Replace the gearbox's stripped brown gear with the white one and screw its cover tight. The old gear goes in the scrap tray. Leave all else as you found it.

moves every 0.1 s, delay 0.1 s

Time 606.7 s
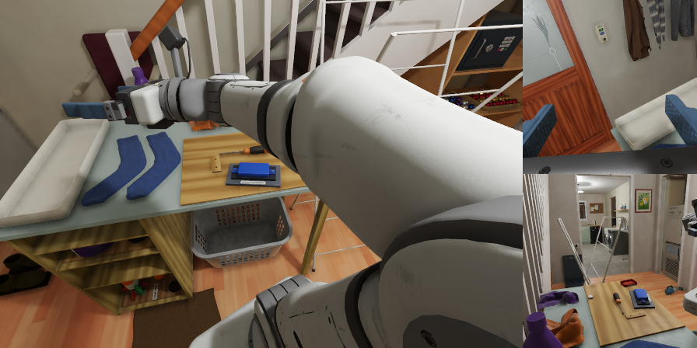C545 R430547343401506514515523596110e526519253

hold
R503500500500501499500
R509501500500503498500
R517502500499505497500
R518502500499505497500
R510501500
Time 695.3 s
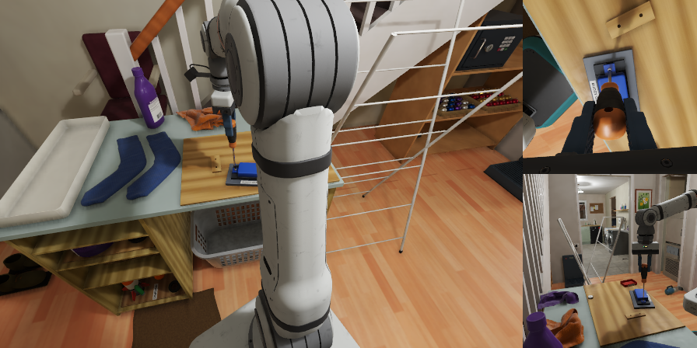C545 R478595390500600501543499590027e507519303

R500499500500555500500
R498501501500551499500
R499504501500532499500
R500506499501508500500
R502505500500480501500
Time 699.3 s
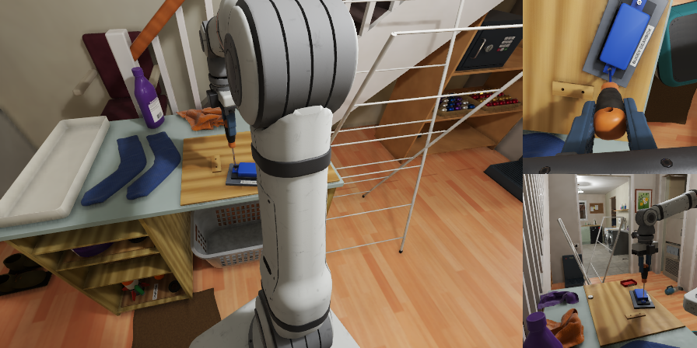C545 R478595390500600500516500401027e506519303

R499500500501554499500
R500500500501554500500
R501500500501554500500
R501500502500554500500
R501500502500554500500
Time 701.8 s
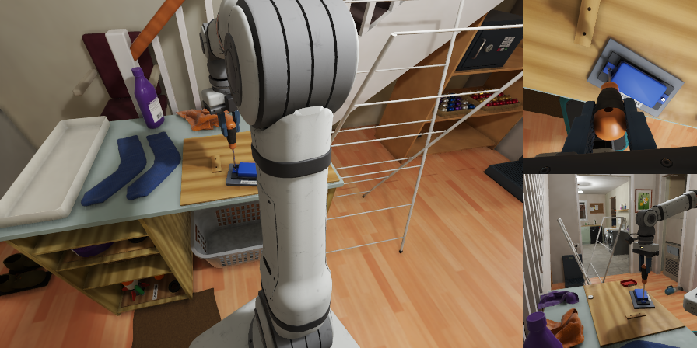C545 R478596390500600501579499561027e506519303

R501504501499447500500
R500504501499445500500
R501504501499445501500
R500504501499445500500
R500504501499445500500
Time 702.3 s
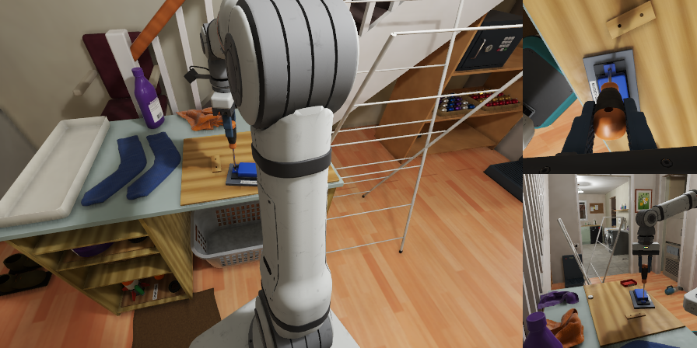C545 R478596390500600500495500600027e506519303

R500504501499445500500
R499504502498444500500
R499504502498444500500
R500504500499445501500
R500504500499445501500
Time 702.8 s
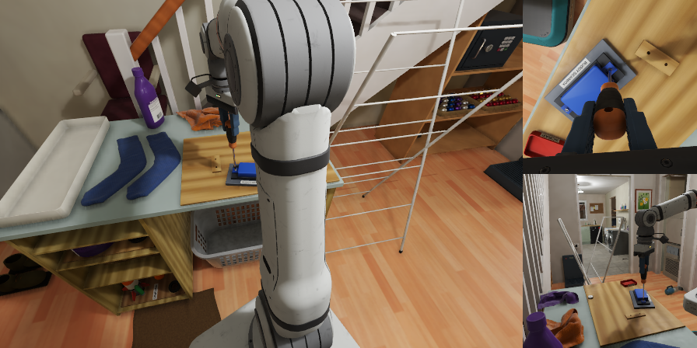C545 R478596391501600500414500551027e506519304

R500504500499444501500
R499504500499444500500
R499504500499445500500
R500504500499445500500
R500504499499445500500
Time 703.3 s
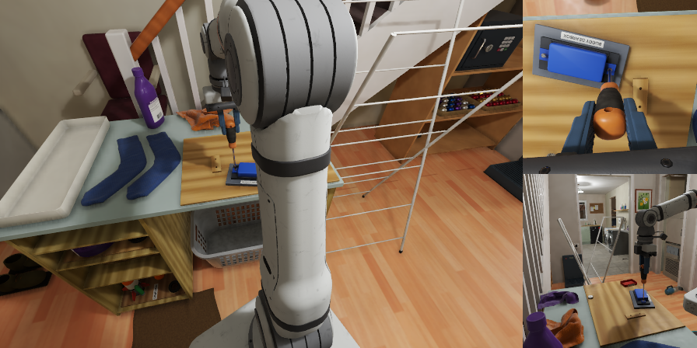C545 R478596391500600501415500447027e506519304

R500504499499445500500
R499504499499444499500
R499504501498444499500
R499504499499445499500
R500504499499445500500
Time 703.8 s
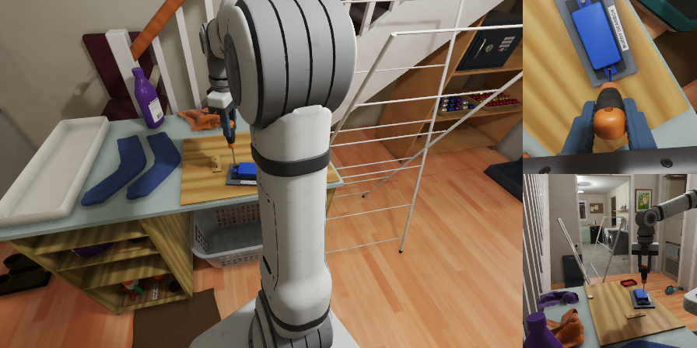C545 R477596390500600500487500401027e506519304

R500504499499444500500
R501504501498448500500
R501504500499467500500
R501504500500487500500
hold
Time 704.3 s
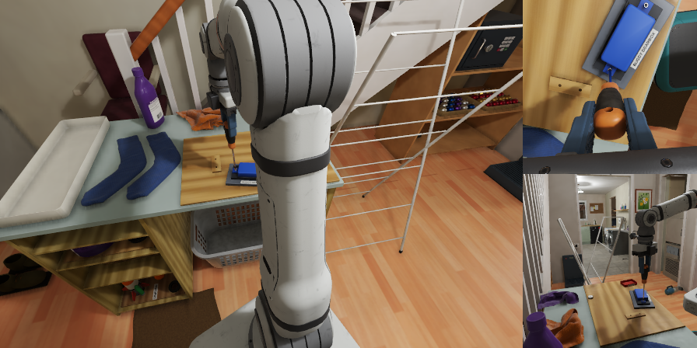C545 R477596390500600500553500415027e506519304

hold
R500500500
R501497500500503500500
R501496501500521500500
R499497500501541499500
R499499500501552499500
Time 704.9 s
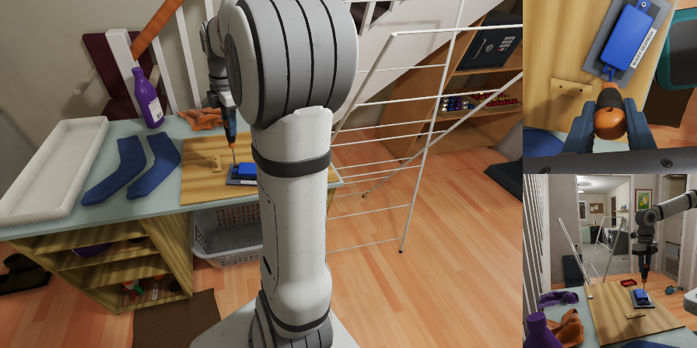C545 R478595390500600500534500406027e506519304

R501500500501554500500
R501500501501554500500
R501500502500554500500
R500500501500554500500
R501500500501554500500
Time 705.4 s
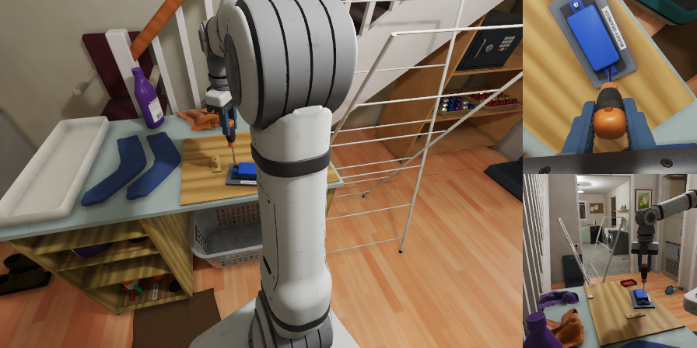C545 R478595391500600500434500425027e506519304

R500499500501554499500
R500499500501554499500
R501500500501554500500
R501500499501554500500
R501499499501554500500
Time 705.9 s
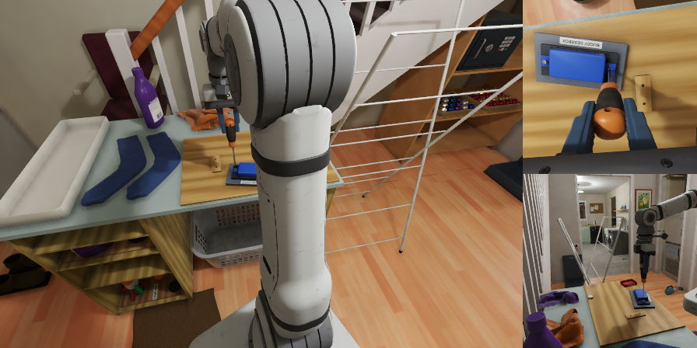C545 R478595390500600500400500504027e506519304

R500500499501554500500
R500500499501555500500
R501500501500555500500
R501500501500554500500
R501500499501554500500
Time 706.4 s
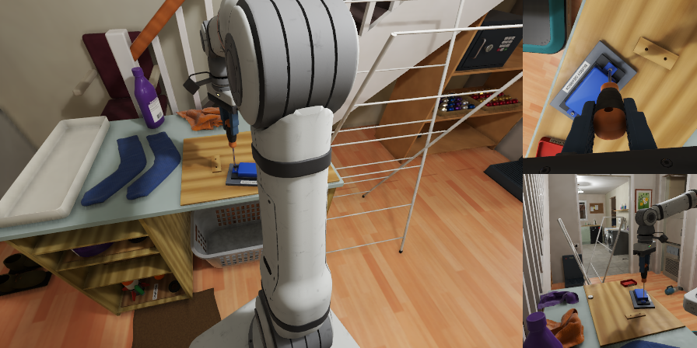C545 R478595390500600500457500590027e506519304

R499499499501554499500
R499499499501554499500
R500500499501554500500
R500500499501554500500
R500500499501554500500
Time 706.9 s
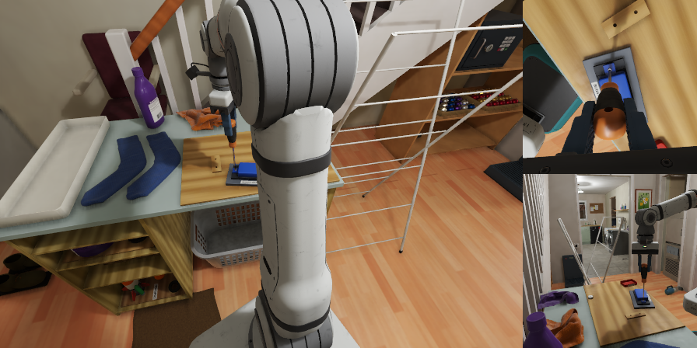C545 R478595390500600500543500590027e507519303

R498501499501551499500
R499503499501533499500
R500507500500509500500
R501506501499480500500
R502505501499458501500
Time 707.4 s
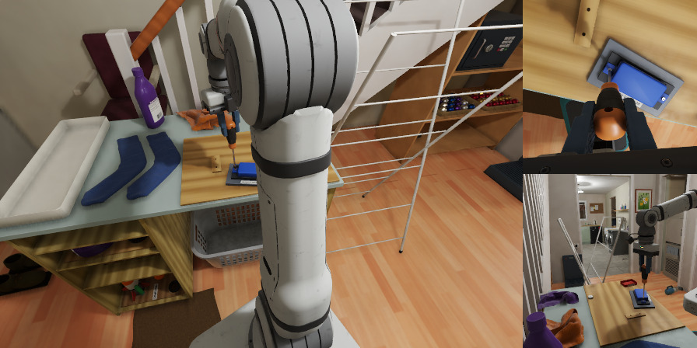C545 R478596390501600500583499556027e506519304

R500505500499447500500
R500505501499445500500
R500505501499445500500
R502505501499445501500
R501505501499445501500
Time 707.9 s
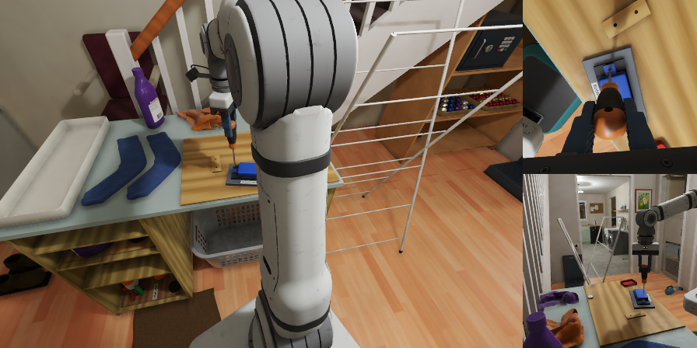C545 R478596390500600500505500600027e506519304

R500505501499445500500
R498505501499444499500
R499505501499444500500
R499505500499445500500
R499505501498445500500
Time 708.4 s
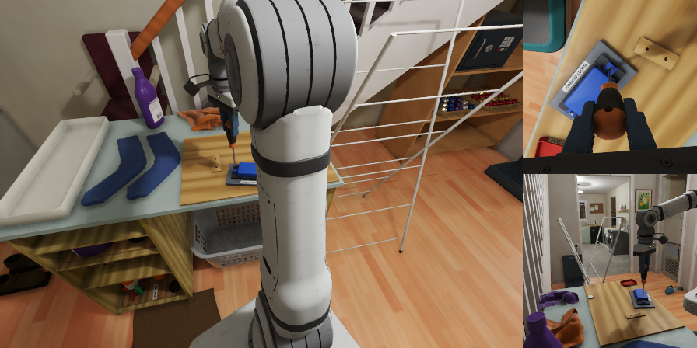C545 R478596391501600501419500559027e506519304

R499505501498444500500
R500505501498444501500
R501505499499445501500
R499505499499445500500
R498505499499445499500
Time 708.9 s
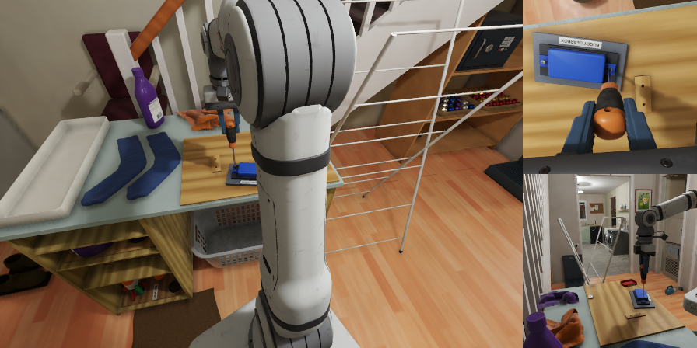C545 R478596391500600501406500465027e506519304

R500505501498444500500
R500505500498444500500
R500505499499445500500
R500505500499445500500
R500505499499445500500
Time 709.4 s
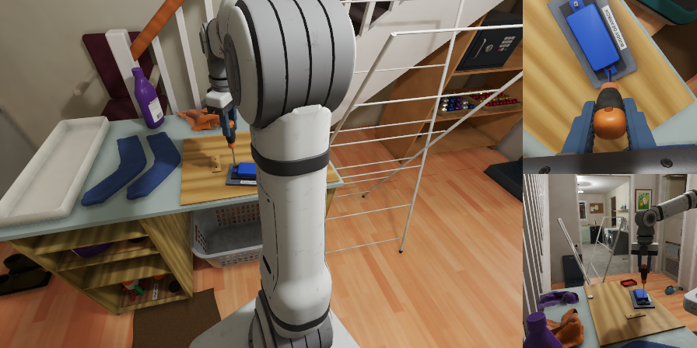C545 R477596390500600501477501403027e506519304

R501505499499445500500
R501505498500448500500
R501505500499466500500
hold
R500505501
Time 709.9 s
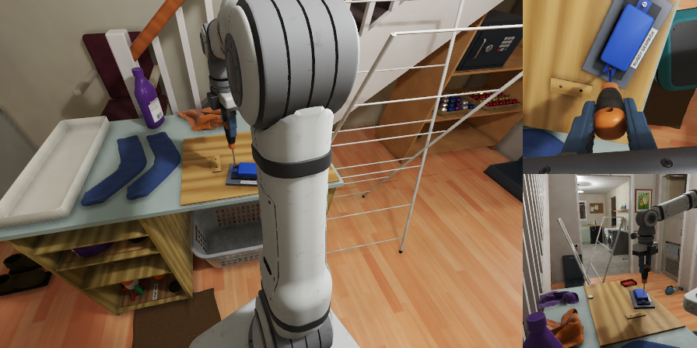C545 R477596390500600500553501415027e506519304

R499505500500499499500
hold
hold
R501501501
R501497500500503500500
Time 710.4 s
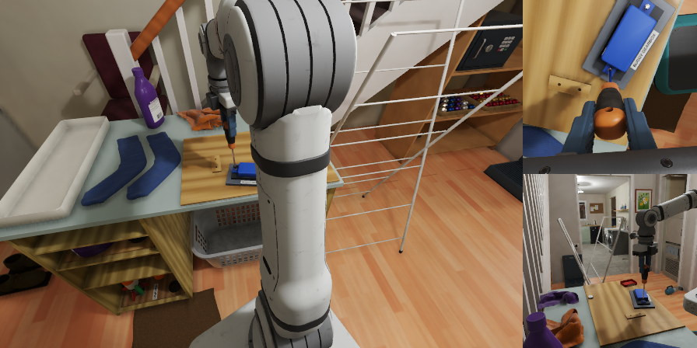C545 R477596390501600500553500415027e506519304

R501496501500521500500
R501497500501541500500
R501500501501552500500
R499500500501554499500
R499499501500554499500
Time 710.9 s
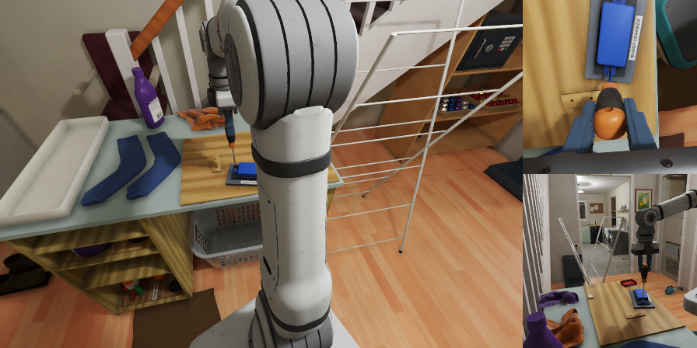C545 R478595390500600501497501400027e506519303

R501500501500554500500
R501500501501555500500
R501500500501555500500
R500499500501554500500
R501500499501554500500
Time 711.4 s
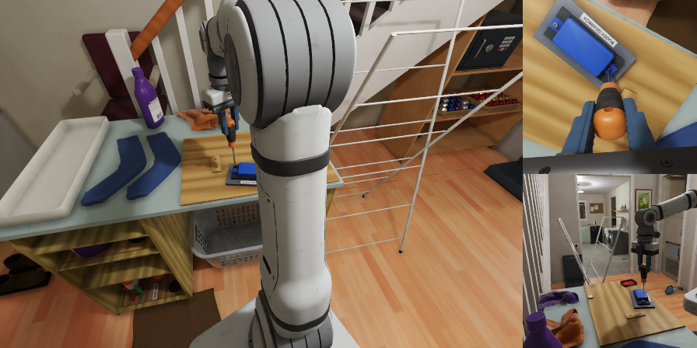C545 R478595391500600500415500448027e506519304

R500500499501554499500
R499500499501554499500
R501500500501554500500
R501499500501554500500
R501499499501554500500
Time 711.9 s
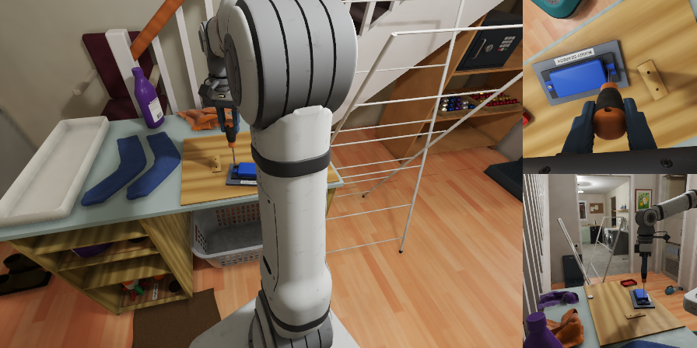C545 R478595390501600500414500551027e506519303

R500500499501554500500
R500500499501554500500
R501500501500554500500
R500500501500555500500
R500500499501555500500
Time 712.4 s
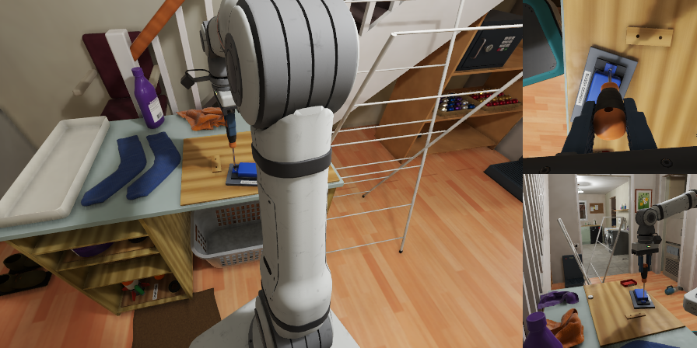C545 R478595390500600500485500599027e506519304

R499500499501554499500
R499499499501554499500
R500500500501554500500
R501500500501550500500
R501504499501532500500
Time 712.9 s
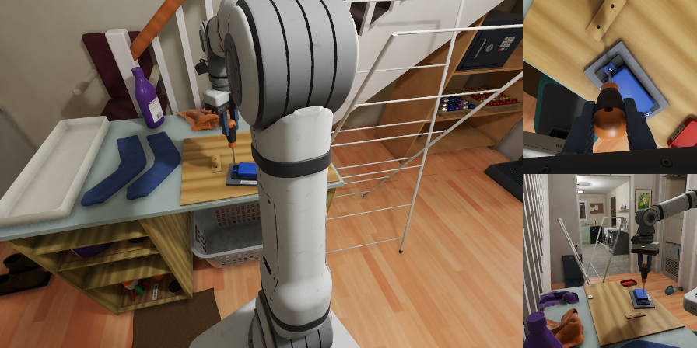C545 R478595390500600500574500567027e507519303

R500507500500509500500
R500506500500481500500
R500505501499458500500
R500505501499447500500
R500505501499445500500
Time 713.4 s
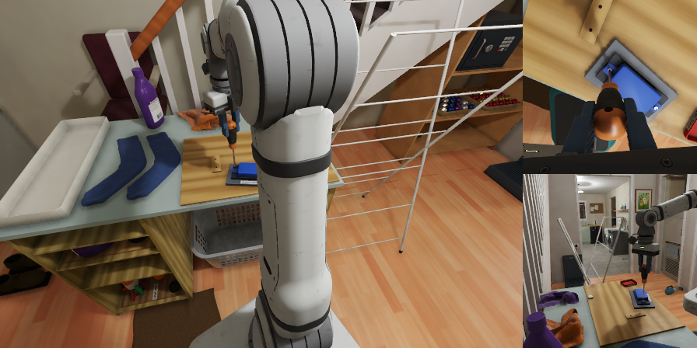C545 R478596390500600500559500580027e506519304

R500505501499445500500
R500505500499444500500
R500505500499444500500
R499505500499445500500
R500505500499445500500
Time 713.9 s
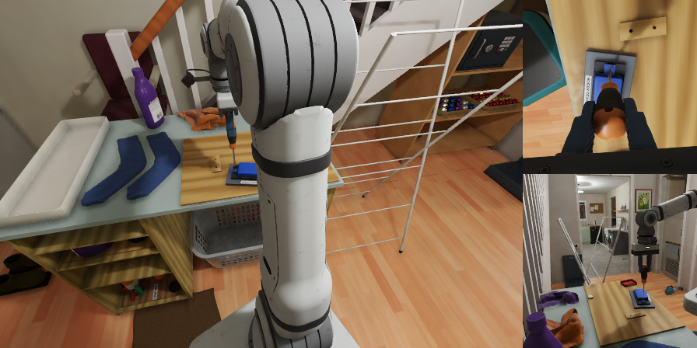C545 R478596390500600501466499594027e506519304

R499505501498444500500
R499505501498444500500
R499505501498444500500
R501505499499445501500
R501505499499445501500
